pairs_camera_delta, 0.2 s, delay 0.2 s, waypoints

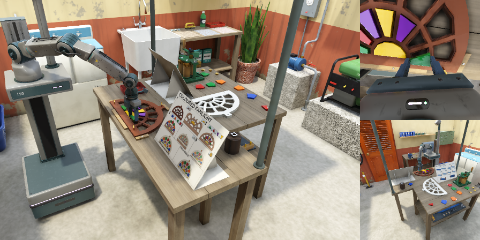R -270 -20 1562, -3 85 53, 67 41 -62, 53. Base. Camera 870, 3 -85 -53

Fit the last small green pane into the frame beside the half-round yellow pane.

position x=+3 y=+7 z=+8 rotation rx=-0.1 ry=-0.2 rz=-0.7 grip=-11 | base forward=+0 left=+0 turn_left=+0.0
